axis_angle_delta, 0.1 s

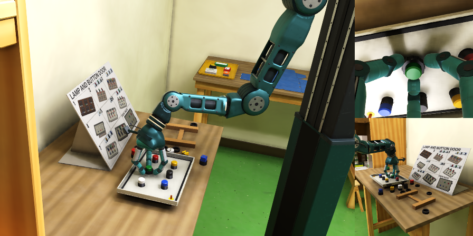R 499 -11 46, -1 0 -100, -92 -40 1, 31, tips 0 -24 153, 21 12 152, -21 12 152. Base. Camera 682 971 696, -24 -88 -42, -97 22 9

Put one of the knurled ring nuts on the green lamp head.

position: 0.0 0.0 0.0; rotation: 0.01 -0.02 1.00 26.5; gripper: 3.6; thumb: 0.0 -0.2 -0.1; index: 0.2 0.2 0.0; middle: -0.3 0.2 0.0
base: 0.0 0.0 0.0
